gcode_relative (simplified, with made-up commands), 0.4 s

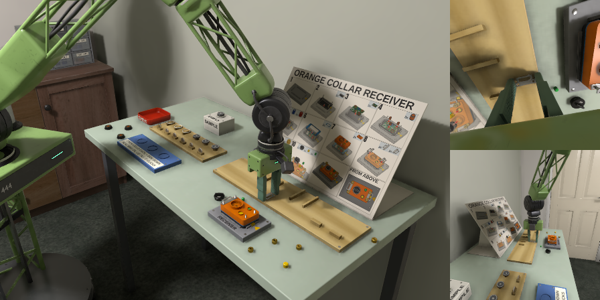R 886 114 830, 0 0 -100, -52 -85 0, 37. Camera 1069 -729 1410, -30 84 -46, 94 33 -1

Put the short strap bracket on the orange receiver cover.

G91 G1 X-0.3 Y-0.6 Z11.3 A0.0 B0.0 C0.0 S0.1
